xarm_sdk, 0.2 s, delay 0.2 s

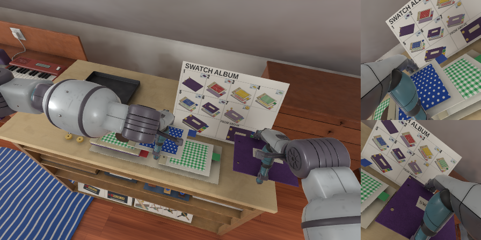R 758 -479 132, -1 0 -100, 99 15 -1, 119, tips 23 -25 145, 30 140 147, 6 136 151. L 714 -136 96, 0 1 -100, -99 -14 0, 119, tips 21 20 147, 30 -139 147, 6 -140 149. Base. Camera 369 -301 672, 61 19 -77, 37 -92 7
right.set_servo_cartesian([757.7, -478.5, 131.7, -179.6, 0.1, 98.8])
right.set_gripper_position(850)
right.move_thumb(23.0, -24.7, 144.9)
right.move_index(29.8, 139.7, 147.3)
right.move_middle(5.5, 135.8, 150.6)
left.set_servo_cartesian([713.9, -136.1, 96.4, 179.9, 0.8, -81.9])
left.set_gripper_position(850)
left.move_thumb(21.2, 20.5, 147.1)
left.move_index(29.9, -139.4, 147.5)
left.move_middle(5.6, -139.7, 148.6)
base.move(0.0, 0.0, 0.0)

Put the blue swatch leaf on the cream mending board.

right.set_servo_cartesian([757.2, -477.9, 132.2, -179.7, 0.1, 98.8])
right.move_thumb(21.8, -20.5, 145.9)
right.move_index(29.5, 127.9, 151.3)
right.move_middle(5.8, 130.3, 151.6)
left.set_servo_cartesian([714.9, -145.8, 95.9, 180.2, 0.5, -81.9])
left.move_thumb(21.1, 9.9, 150.1)
left.move_index(29.7, -132.0, 149.6)
left.move_middle(5.6, -135.1, 149.6)
